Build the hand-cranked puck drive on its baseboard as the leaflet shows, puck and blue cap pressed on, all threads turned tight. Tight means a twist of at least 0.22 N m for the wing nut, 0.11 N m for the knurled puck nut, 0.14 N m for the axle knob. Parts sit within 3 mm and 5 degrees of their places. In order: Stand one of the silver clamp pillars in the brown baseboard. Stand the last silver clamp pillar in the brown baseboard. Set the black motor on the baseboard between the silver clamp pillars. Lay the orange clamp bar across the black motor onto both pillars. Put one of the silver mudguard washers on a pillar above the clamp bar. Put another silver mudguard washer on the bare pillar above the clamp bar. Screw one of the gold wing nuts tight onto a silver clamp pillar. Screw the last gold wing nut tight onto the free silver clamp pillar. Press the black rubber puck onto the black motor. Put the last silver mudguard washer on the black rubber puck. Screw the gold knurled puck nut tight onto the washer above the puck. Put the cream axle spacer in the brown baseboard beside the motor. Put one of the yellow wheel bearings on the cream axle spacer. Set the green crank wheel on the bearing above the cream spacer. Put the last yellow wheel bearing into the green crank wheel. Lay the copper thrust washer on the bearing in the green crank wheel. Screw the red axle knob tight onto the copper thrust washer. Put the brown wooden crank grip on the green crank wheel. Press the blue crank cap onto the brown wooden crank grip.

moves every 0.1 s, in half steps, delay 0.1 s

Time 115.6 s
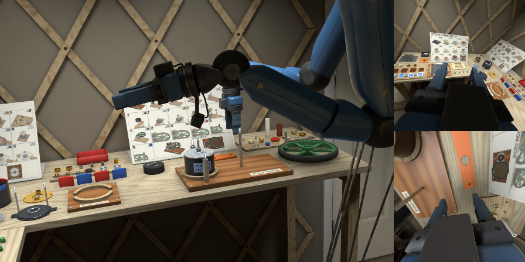C515 R523601624500600500469500595062e586547577 L462535451402520498498500600056e593555454

B491489540
B495494524
hold
hold
hold
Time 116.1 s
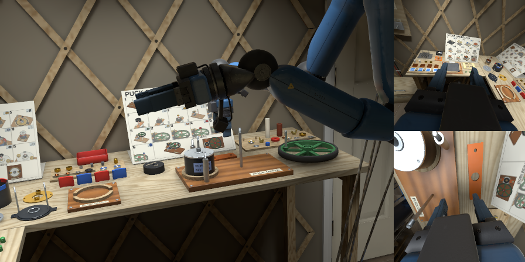C515 R516601618500600500461500592062e583547576 L470535441403520490490500599056e600555454

hold
hold
hold
R502502501 L503500500
R500512500e500514500 L500512500e500514500
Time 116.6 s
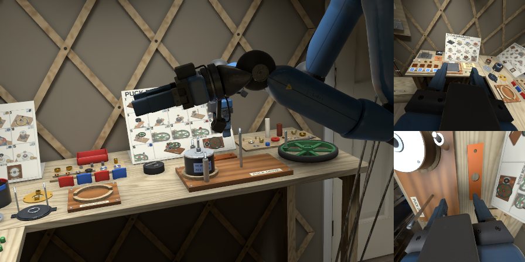C515 R516602618500600499461500592062e583547576 L470535440403520490490500599056e600555454

R498528499e500530500 L500530500e500530500
R498540499e500540500 L497540500e500540500
R500538500e500540500 L498538499e498540499
R500528500e500532500 L500528500e498532499
Le500516500
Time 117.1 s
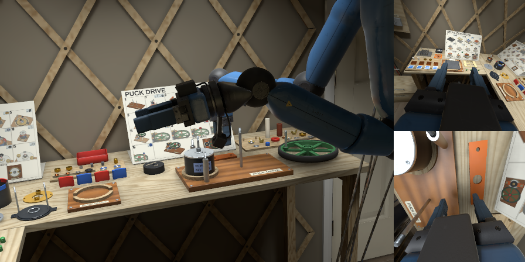C515 R516611618500600499461500592062e583556576 L469544440403520490489500599056e600564454

hold
hold
hold
L500502500
R499502502
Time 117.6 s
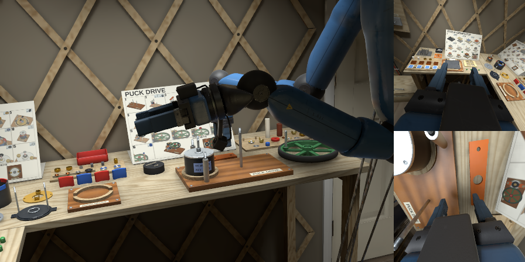C515 R516611618500600500461500592062e583556576 L470544440403520490489500599056e600564454

R494510508500502500500
R484518518
R475530529500504500500
R467540536500506500500
R465542539500506500500
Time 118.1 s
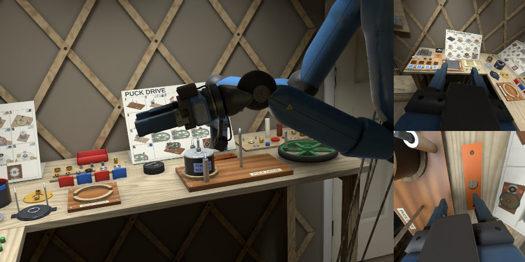C515 R510618623500600499464501593062e577552581 L470544440403520490489500599056e600564454

R466540537502506501500
R475532529502504501500
R484520518
R493510507502502501500
R499502502
